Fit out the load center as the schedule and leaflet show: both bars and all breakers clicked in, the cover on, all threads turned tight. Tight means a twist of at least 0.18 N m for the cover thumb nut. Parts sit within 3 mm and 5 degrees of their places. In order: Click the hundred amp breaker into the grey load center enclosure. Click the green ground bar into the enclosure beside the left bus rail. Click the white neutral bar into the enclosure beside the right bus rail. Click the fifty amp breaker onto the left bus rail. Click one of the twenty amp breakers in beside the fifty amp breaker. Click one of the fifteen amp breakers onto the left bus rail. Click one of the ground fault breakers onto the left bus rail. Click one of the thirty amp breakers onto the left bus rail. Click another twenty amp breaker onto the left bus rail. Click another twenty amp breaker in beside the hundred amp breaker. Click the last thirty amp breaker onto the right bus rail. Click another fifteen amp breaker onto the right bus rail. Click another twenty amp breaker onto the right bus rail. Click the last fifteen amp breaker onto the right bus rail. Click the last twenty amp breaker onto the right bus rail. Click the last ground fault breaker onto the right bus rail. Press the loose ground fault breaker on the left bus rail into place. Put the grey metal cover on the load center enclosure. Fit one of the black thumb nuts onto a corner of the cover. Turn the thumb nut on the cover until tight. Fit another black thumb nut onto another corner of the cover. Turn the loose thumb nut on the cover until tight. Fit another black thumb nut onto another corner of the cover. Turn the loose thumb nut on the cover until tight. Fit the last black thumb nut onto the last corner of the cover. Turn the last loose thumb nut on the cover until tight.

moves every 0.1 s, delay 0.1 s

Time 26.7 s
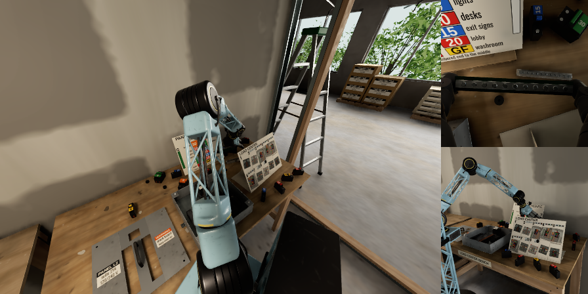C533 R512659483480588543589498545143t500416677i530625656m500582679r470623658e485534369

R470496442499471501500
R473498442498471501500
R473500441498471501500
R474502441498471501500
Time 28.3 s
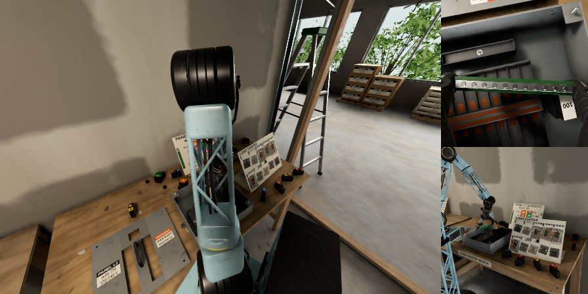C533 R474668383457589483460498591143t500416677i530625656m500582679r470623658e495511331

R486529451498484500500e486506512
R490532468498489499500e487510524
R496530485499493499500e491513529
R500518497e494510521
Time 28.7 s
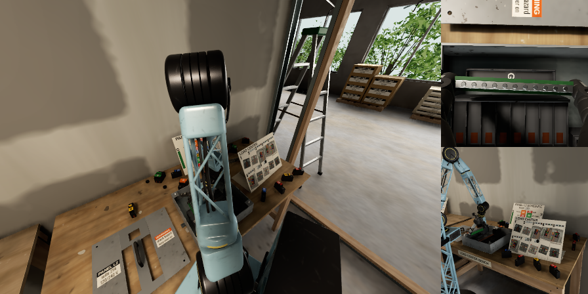C533 R469680365462589473442500581143t500416677i530625656m500582679r470623658e491513335

hold
hold
R500500500
R499501500
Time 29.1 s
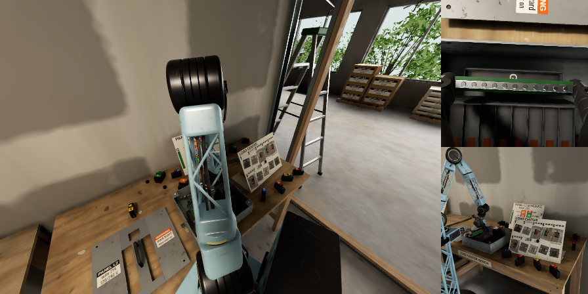C533 R469683365463589472441500580143t500416677i530625656m500582679r470623658e489515340

R497504496
R495507493500499500500
R495509494
R498509498
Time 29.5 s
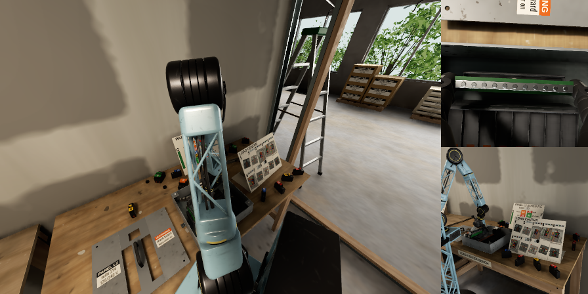C533 R468685363463589472440500580143t500416677i530625656m500582679r470623658e488516341

R500508500
R500508501
R500509500
R501509500
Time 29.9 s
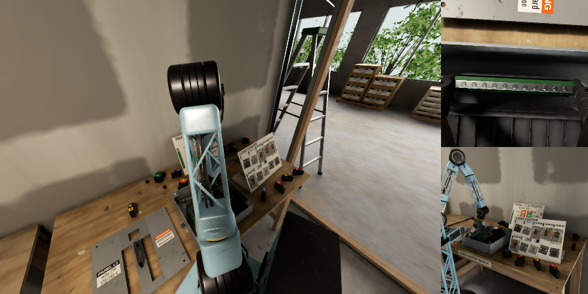C533 R467689363463588472440500580143t500416677i530625656m500582679r470623658e487518345

R501512500i500502498r500501500
R500514501
R500514501r500502499
R500514500
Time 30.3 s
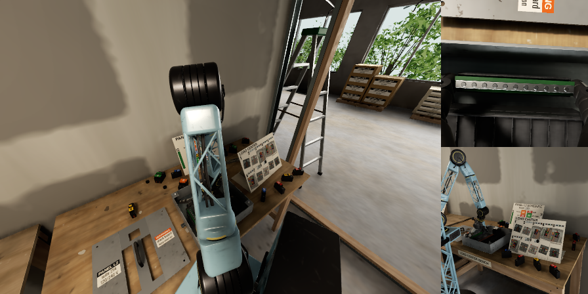C533 R467690364462588472440499580144t500416676i530626656m500583678r470624657e488519347

Rr500501499
hold
R500513500
R500505500
R500498500
R500497500
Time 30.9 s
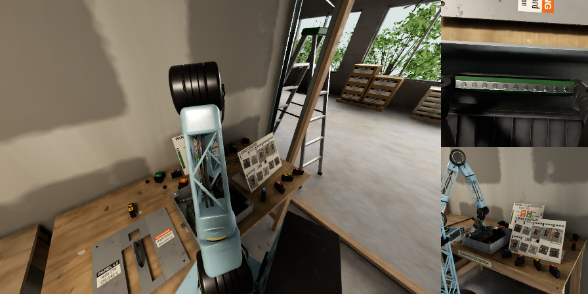C533 R467689363462588472440500580144t500416676i530626656m500583678r470624658e488518346

R500498500500500500500
hold
hold
hold
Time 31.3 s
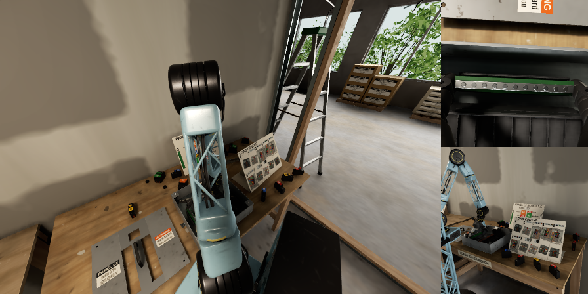C533 R467688363462588472440500580143t500416676i530626656m500583679r470624658e488518345

hold
hold
R499499501
hold
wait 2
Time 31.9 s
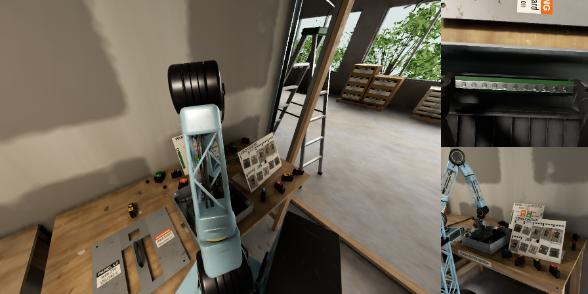C533 R467688363462588472440500580143t500416676i530626656m500582679r470624658e488518345

R500500500
R500499500
hold
R500499500
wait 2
R500495500
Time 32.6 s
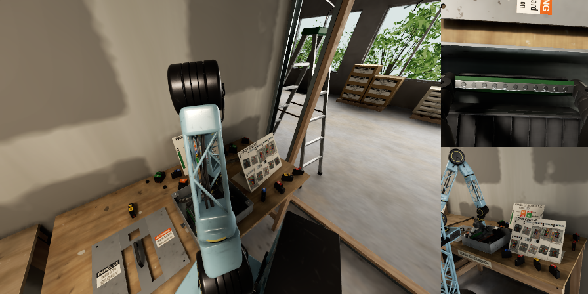C533 R467688363462588472440500580143t500416676i530626656m500582679r470624658e488517344

R501490500
R504489502
R506492504
R505496504
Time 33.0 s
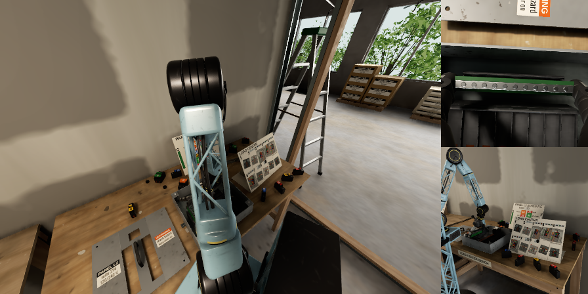C533 R468684364462588473440499580143t500416676i530626656m500582679r470624658e489516341

hold
hold
hold
R497504497503500496500
R494507494506500493500
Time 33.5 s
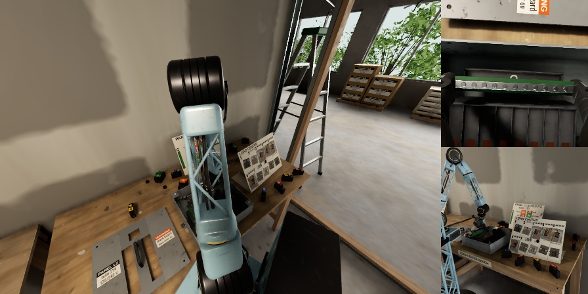C533 R469684364462588472440500580143t500416676i530626656m500582679r470624658e489515340

R494508494505500495500
R497508498
R500509500
R500508500
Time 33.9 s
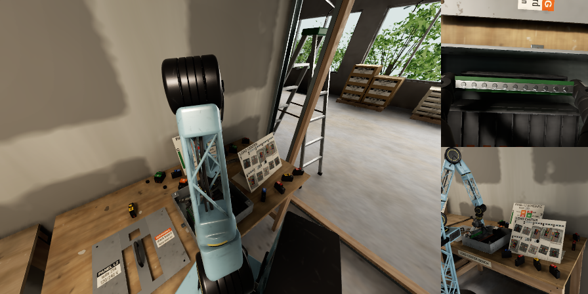C533 R467687363468592477440499580143t500416676i530626656m500582679r470624658e487515339

R500508500
R501510501
R501514501
R500518501
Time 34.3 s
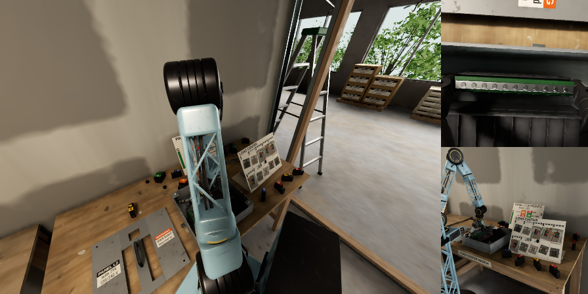C533 R467689363467592477440499580144t500416676i530626656m500583678r470624658e487516342

R500518501
hold
hold
hold
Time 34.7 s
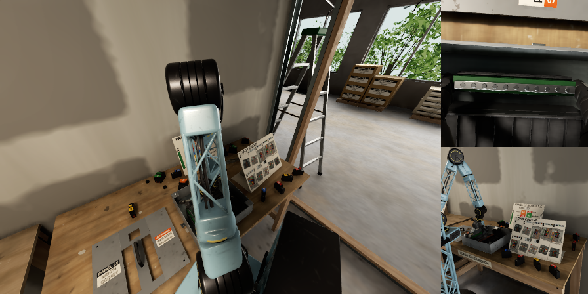C533 R467690363467592477440498580147t500414676i530626656m500585678r470624658e487517344

R499506501
R499496501
R499496500
hold
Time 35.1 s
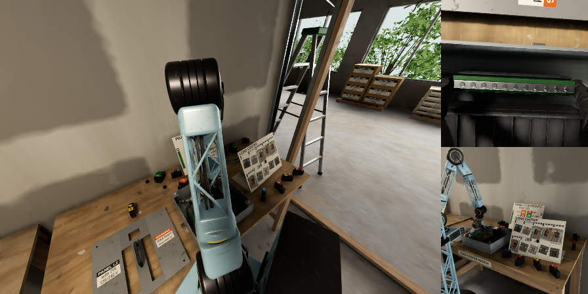C533 R467689363467592478440498580145t500414676i530626656m500582678r470624658e487516341

hold
R500500500500500499500
hold
hold
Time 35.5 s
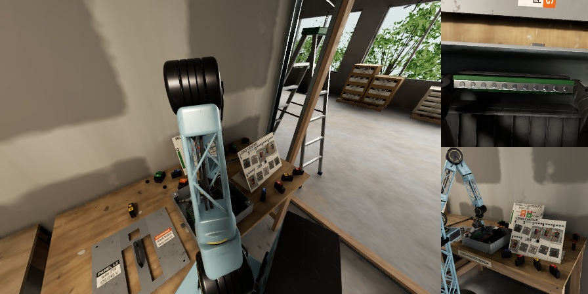C533 R467689363468592478440498580143t500415676i530626656m500582679r470624658e487516340

R500500500
R500499500
hold
hold
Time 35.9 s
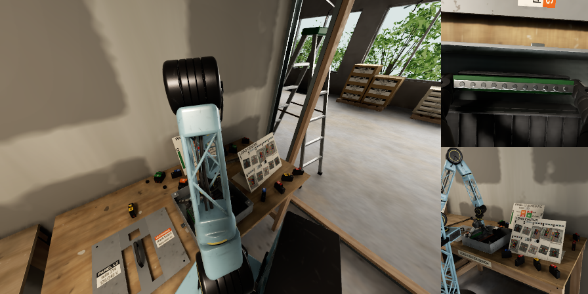C533 R467688363468592478440499580143t500415676i530626656m500582679r470624658e487515340

hold
R500494500
R501488500
R504488502
R506492504
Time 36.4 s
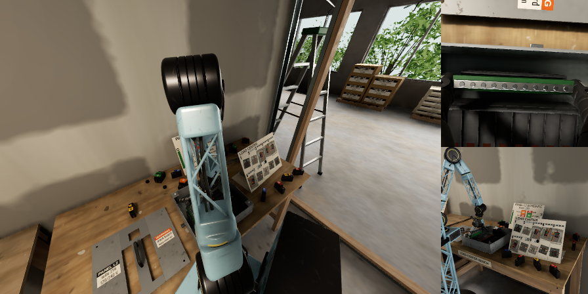C533 R468685363468592478440499580143t500415676i530626656m500582679r470624658e487514337

R504496504
hold
hold
hold
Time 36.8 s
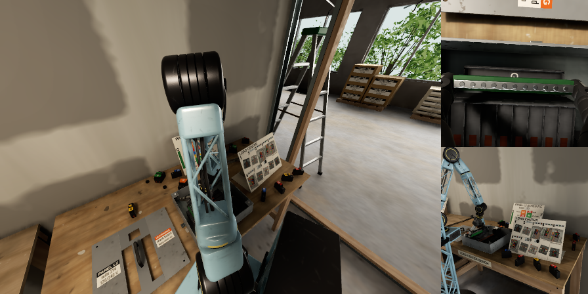C533 R469684364468592478440499580143t500415676i530626656m500582679r470624658e489513335

R497504498501500499500
R494508496502500498500
R495509496
R498508499
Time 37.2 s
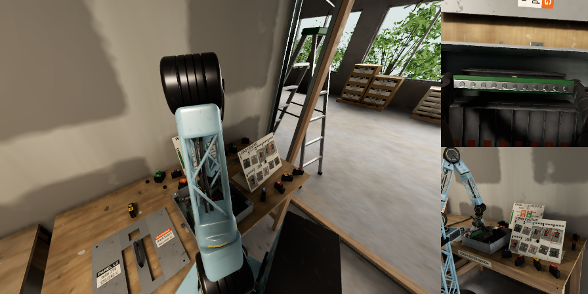C533 R468686363470593479440499580143t500415676i530626656m500582679r470624658e488513336

R501507500
R500506501
R500504501
R500503500
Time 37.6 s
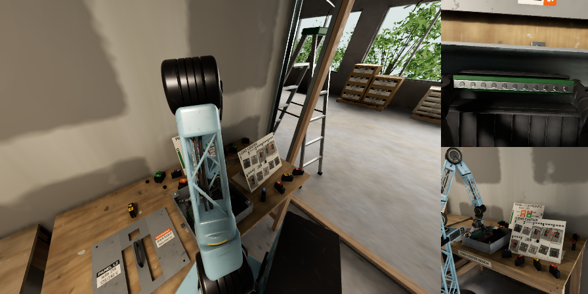C533 R467689363470593479440499580143t500415676i530626656m500582679r470624658e487515339

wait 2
Rt500523505i500501499m500463505
Rt500508502m500488503r500501500
Rt500499500i500501500m500500501
Rm500501500
Rt500499500
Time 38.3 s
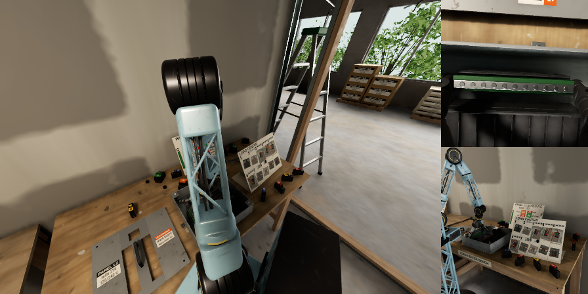C533 R467689363470593479440498580146t500414676i530626656m500584678r470624658e487515339

Ri500499501m500499501
Rt500498501i500501500m500501501
Rt500495501i500499502m500504501
Ri500499501m500505500
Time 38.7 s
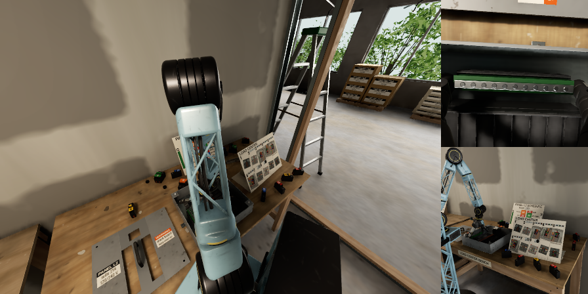C533 R467689363470593479440499580151t500411675i530626656m500586678r470624657e486515340

hold
R500500500m500501500
hold
Rm500499500
R500500501500500499500
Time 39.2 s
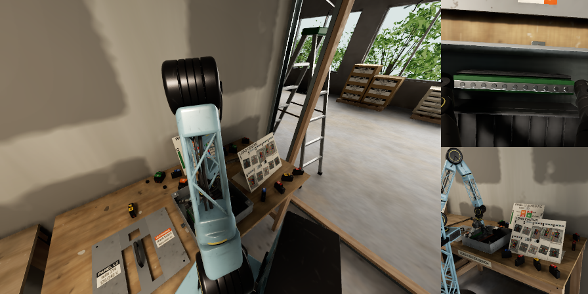C533 R467689363470593479440499580152t500407676i530625657m500591678r470624657e486515340

R500499501501500498500
R499499501501500498500
R499499500501500498500
hold
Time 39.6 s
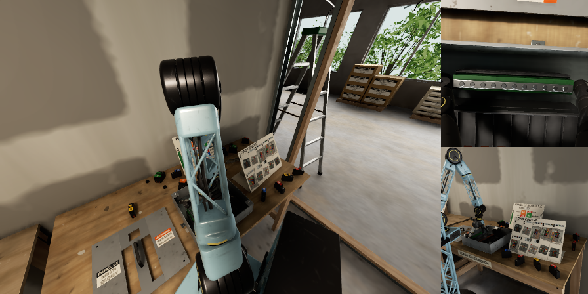C533 R467689364472594480440499580152t500407676i530625657m500590678r470624657e486515339

hold
Rt500501500
hold
R500500501
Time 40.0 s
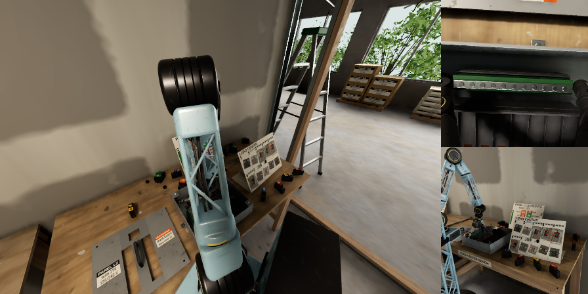C533 R467689364473594480440499580152t500407676i530625657m500590678r470624657e485515338

R498500502 B499500500
R495500503 B495500500
R492500505 B491500500
R490500506 B488500501
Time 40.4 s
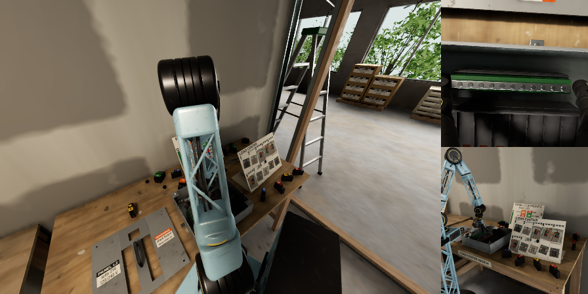C533 R466689364473594480440500580152t500407676i530625657m500590678r470624657e485515338

R488500507 B487500501
R487500507 B487500501
R489500507 B487500501
R490500506 B489500501
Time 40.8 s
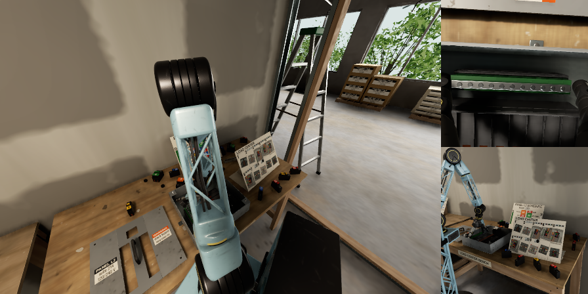C533 R462689367473594480440500580152t500406676i530625657m500590678r470624657e482516339

R493500505 B491500500
Rt500502501
R499500502
hold
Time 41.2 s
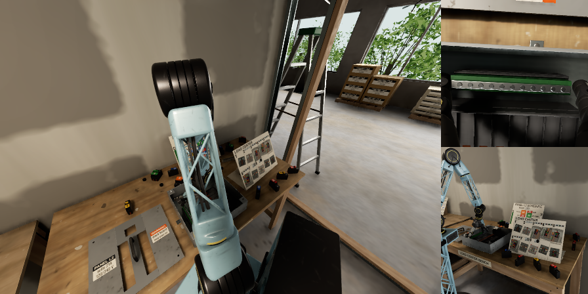C533 R459689369473594480440500580152t500407676i530625657m500590678r470624657e481516340

hold
hold
R500499498502500497500
R501497496504500495500t500503501
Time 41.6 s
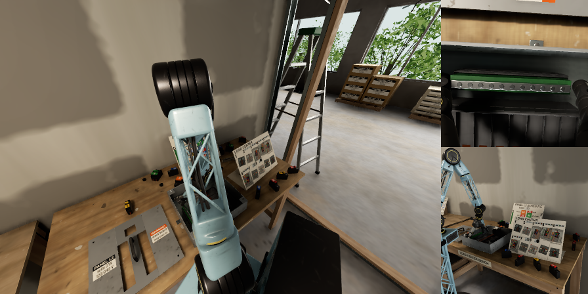C533 R459689369473594480440499580152t500406676i530625657m500590678r470624657e481516340

R500497496504500496500
Rt500501500
Rt500499500
hold
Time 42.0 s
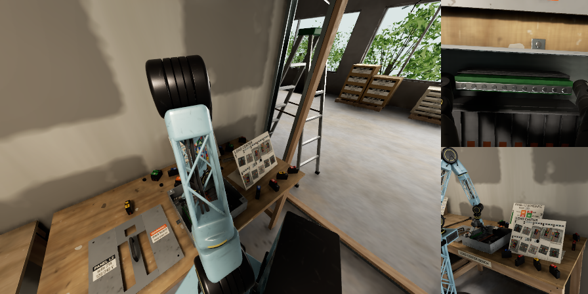C533 R459688368477596484440499580152t500409677i530625657m500590678r470624657e480515336

R500500499
hold
R500500499
R501500499
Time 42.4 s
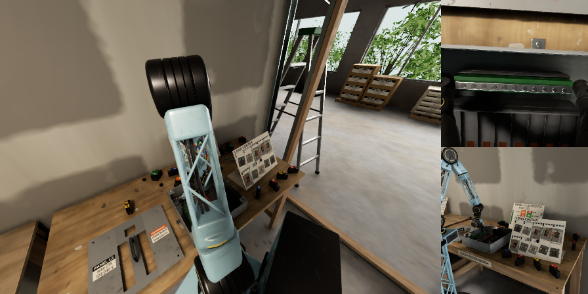C533 R459688368477596484440499580152t500408676i530625657m500590678r470624657e480515335

hold
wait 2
Rt500501500m500499500
Rt500505500m500495500
Rt500508500m500492500
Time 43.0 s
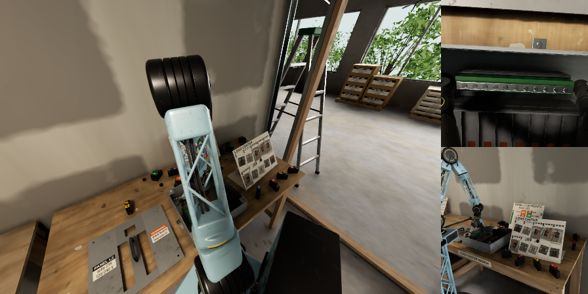C533 R459689368477596484440499580152t500408676i530625657m500590678r470624657e480515335

Rt500510499m500490499
Rm500501500
Rt500507503i500497503m500484505r500497502
Rt500517506i500493506m500464507r500494505
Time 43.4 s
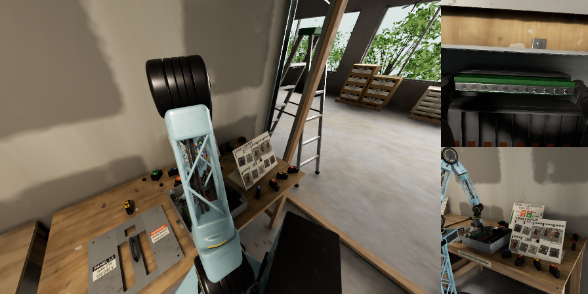C533 R459689368477596484440499580147t500415675i530625657m500585677r470624657e480515336

Rt500527508i500493506m500448505r500493506
Rt500528507i500492506m500452505r500492506
Rt500531505i500492506m500451503r500492506
Ri500492506r500492506
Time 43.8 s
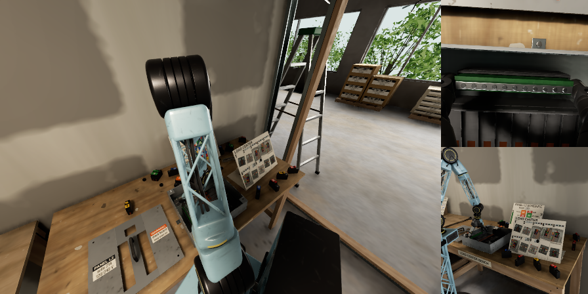C533 R459688368477596484440499580144t500415677i530618663m500582679r470617663e480515335

Ri500492505r500492505
Ri500492505r500492505
Ri500510493r500509493
Ri500514490r500514490
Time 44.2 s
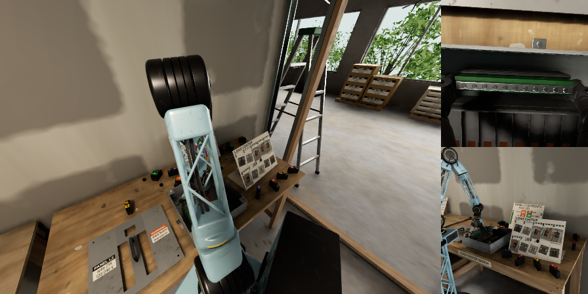C533 R459688368477596484440499580143t500416677i530607670m500583679r470608670e480515335

Ri500513490r500514489
Rr500513488
Rt500529505i500505495r500507493
Ri500505495r500504496
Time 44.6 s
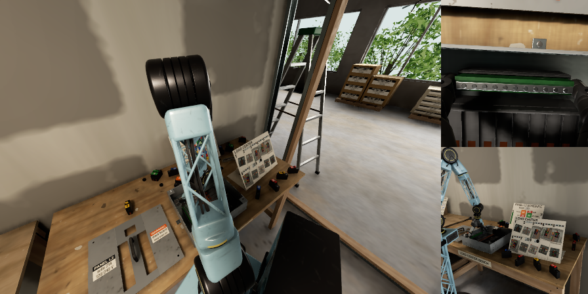C533 R459688368477596484440499580143t500416677i530619662m500583679r470622658e480515335

Rr500500501
hold
hold
hold
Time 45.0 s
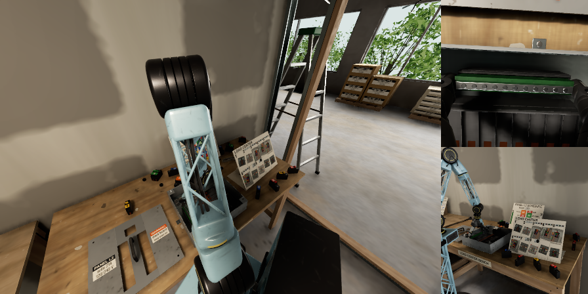C533 R459688368477596484440499580143t500416677i530619662m500583679r470627655e480515335

R500504499
R499509499
R499512499
R498515499
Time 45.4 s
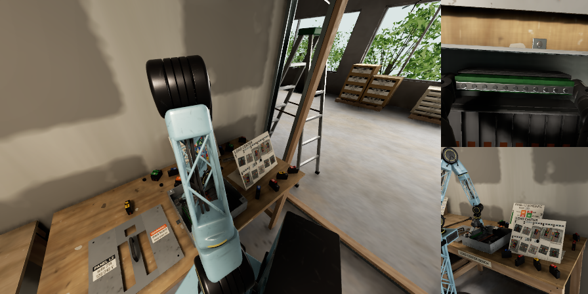C533 R459689368477596484440499580144t500416677i530619662m500583679r470625656e480515336

R498515499
hold
hold
R499505499
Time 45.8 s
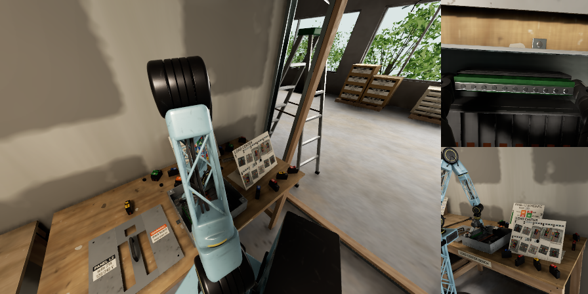C533 R459689368477596485440498580145t500415676i530619662m500583678r470625656e480515337

R500498499
R500497499
hold
R500499500
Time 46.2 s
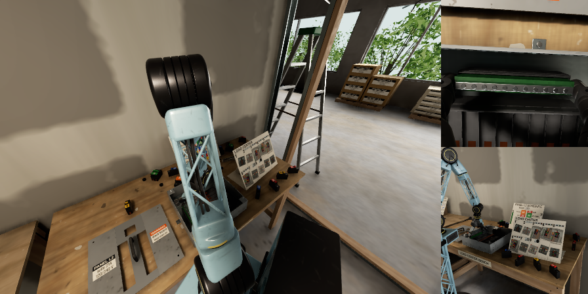C533 R459688368477596485440499580143t500416677i530619662m500582679r470625656e481514335

hold
hold
R500498500
hold
R500498500
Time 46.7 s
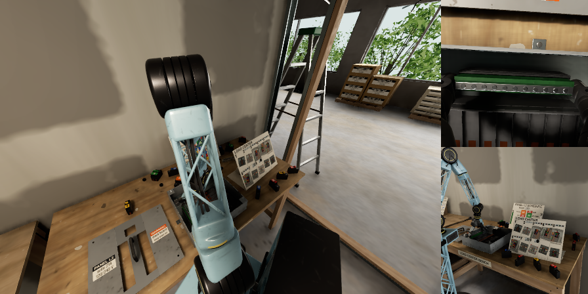C533 R459688368477596484440499580143t500416677i530619662m500582679r470625656e481514335

hold
hold
hold
R500496500
R500492500
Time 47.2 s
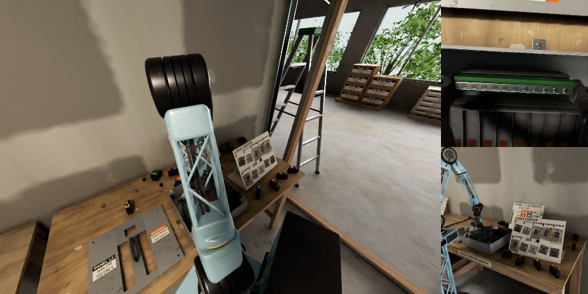C533 R459687368477596484440499580143t500416677i530619662m500582679r470625656e481514334

R501490500501500498500
R501491500502500497500
R500494500
R500498500501500499500
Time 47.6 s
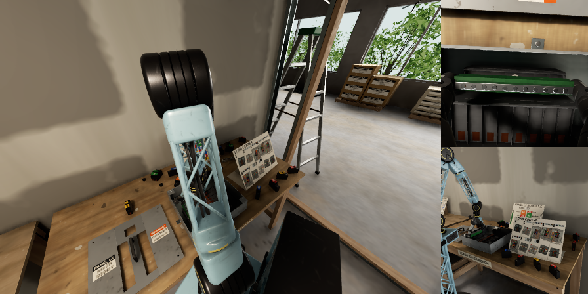C533 R460684368480597486440499580143t500416677i530619662m500582679r470625656e482512329

hold
hold
R500503499498499502500
R499506500497499505500
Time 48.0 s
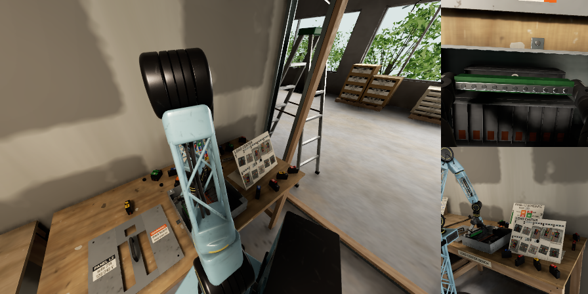C533 R459684368480597486440499580143t500416677i530619662m500582679r470625656e482512328

R499509501
R500508500
R500507499
R500507500
